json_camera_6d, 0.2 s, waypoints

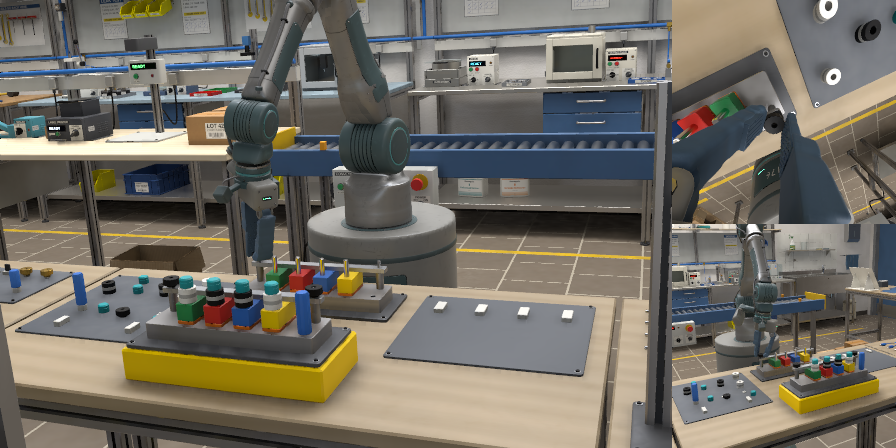R -151 49 1497, -1 92 39, -47 -35 81, 23. Base. Camera 496, -6 -97 -25
{"arm": {"position": [-0.151, 0.049, 1.497], "rotation": [-0.880, 0.177, -0.440, -0.475, -0.347, 0.809], "gripper": 0.023}, "base": [0.000, 0.000, 0.000]}

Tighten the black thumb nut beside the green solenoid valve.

{"arm": {"position": [-0.148, 0.048, 1.499], "rotation": [-0.974, 0.121, -0.194, -0.226, -0.387, 0.894], "gripper": 0.013}, "base": [0.000, 0.000, 0.000]}
